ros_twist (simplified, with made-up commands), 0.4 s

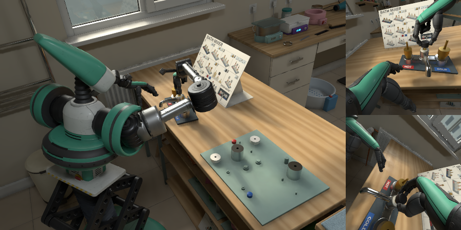R 602 -102 126, -1 1 -100, 74 68 0, 24, tips 15 27 124, 23 66 125, 6 65 125, -10 43 56, -22 42 51. L 529 54 73, -6 -46 -89, -97 23 -5, 96, tips 15 12 123, 21 -106 124, 4 -106 125, -13 -107 122, -28 -104 102. Base. Camera -527 -834 927, 67 47 -58, 51 -85 -10

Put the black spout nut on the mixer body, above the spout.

right_twist: {linear: {x: -0.001, y: 0.001, z: -0.022}, angular: {x: 0.00, y: 0.00, z: 0.00}}
right_gripper: {position: 0.009}
right_thumb: {thumb_x: 0.000, thumb_y: 0.000, thumb_z: 0.000}
right_index: {index_x: 0.000, index_y: 0.000, index_z: 0.000}
right_middle: {middle_x: 0.000, middle_y: 0.000, middle_z: 0.000}
right_ring: {ring_x: 0.000, ring_y: 0.000, ring_z: 0.000}
right_little: {little_x: 0.000, little_y: 0.000, little_z: 0.000}
left_twist: {linear: {x: 0.000, y: 0.000, z: 0.000}, angular: {x: 0.00, y: 0.00, z: 0.00}}
left_gripper: {position: 0.096}
left_thumb: {thumb_x: 0.000, thumb_y: 0.000, thumb_z: 0.000}
left_index: {index_x: 0.000, index_y: 0.000, index_z: 0.000}
left_middle: {middle_x: 0.000, middle_y: 0.000, middle_z: 0.000}
left_ring: {ring_x: 0.000, ring_y: 0.000, ring_z: 0.000}
left_little: {little_x: 0.000, little_y: 0.000, little_z: 0.000}
cmd_vel: {linear: {x: 0.000, y: 0.000}, angular: {z: 0.000}}
